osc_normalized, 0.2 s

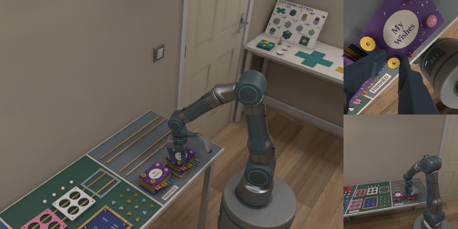R 390 -19 881, -13 -2 -99, -99 -10 13, 30. Base. Camera 90 1227 2148, 22 -76 -61, -95 -31 4

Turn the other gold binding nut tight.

[0.016, -0.008, -0.004, 0.008, 0.001, 0.271, 0.34, 0.000, 0.000, 0.000]
